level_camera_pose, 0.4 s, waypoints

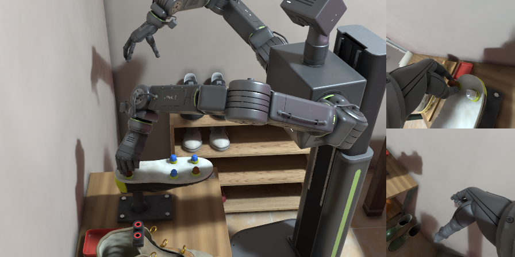R -165 655 1293, 0 100 0, -96 0 -28, 81, tips 13 -10 103, 18 89 104, 3 90 105, -11 90 102, -24 88 86. L -173 783 879, 0 100 0, 47 -1 88, 4, tips 13 -28 104, 14 -52 105, 6 -37 54, -8 -34 49, -18 -34 44. Base. Camera 963, 0 59 81, 100 0 0
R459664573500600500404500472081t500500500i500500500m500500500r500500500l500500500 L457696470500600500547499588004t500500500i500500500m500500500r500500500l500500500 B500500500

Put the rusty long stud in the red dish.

L457693469500600500540500592000t502487495i501515495r499499499
